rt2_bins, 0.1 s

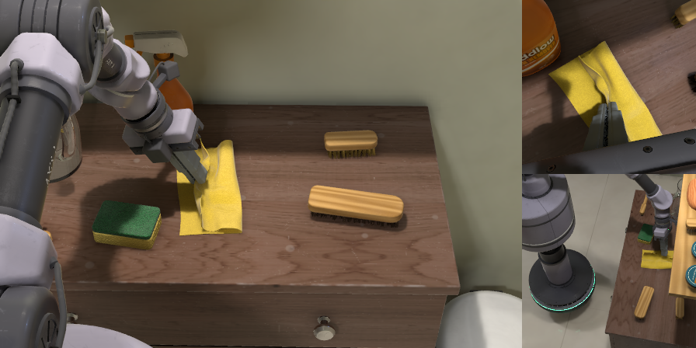R 376 -508 36, -15 -38 -91, -81 -48 33, 2. Camera -432 114 1028, 52 -49 -70, -69 -72 -1

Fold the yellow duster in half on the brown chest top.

0 128 128 128 129 124 123 248
